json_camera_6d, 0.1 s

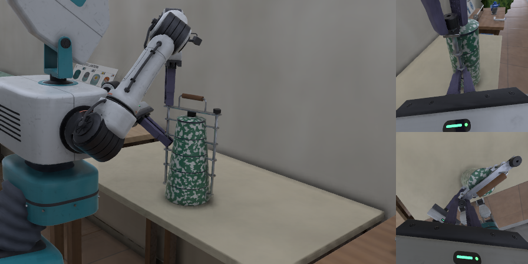R -94 -101 1460, -6 97 25, 21 26 -94, 22. L -99 32 1494, 74 66 -12, -35 22 -91, 8. Base. Camera 588, 6 -97 -25
{"right": {"position": [-0.094, -0.101, 1.460], "rotation": [0.976, 0.007, 0.219, 0.210, 0.260, -0.943], "gripper": 0.022}, "left": {"position": [-0.099, 0.032, 1.494], "rotation": [0.579, -0.715, -0.392, -0.345, 0.220, -0.912], "gripper": 0.008}, "base": [0.000, 0.000, 0.000]}

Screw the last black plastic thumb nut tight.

{"right": {"position": [-0.093, -0.101, 1.460], "rotation": [0.969, 0.113, -0.218, -0.239, 0.229, -0.944], "gripper": 0.000}, "left": {"position": [-0.099, 0.032, 1.494], "rotation": [0.576, -0.716, -0.394, -0.346, 0.223, -0.911], "gripper": 0.000}, "base": [0.000, 0.000, 0.000]}
